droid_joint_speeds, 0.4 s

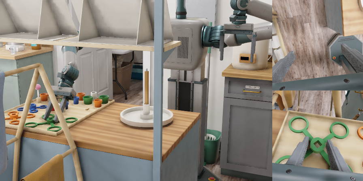R joints 89 46 -111 81 -129 36 61, 852 -372 31, 70 1 -71, 1 -100 0, 49. L joints 123 72 -93 122 -66 108 -127, 428 400 304, 0 0 -100, 0 -100 0, 128. Torso joints 726. Base. Camera 2226 708 618, -88 -41 -26, -42 91 0

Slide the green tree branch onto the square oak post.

[-0.02, 0.00, 0.02, 0.01, -0.07, 0.01, 0.03, 0.93, 0.00, 0.00, 0.00, 0.00, 0.00, 0.00, 0.00, 0.00, 0.000, 0.000, 0.000, 0.000]
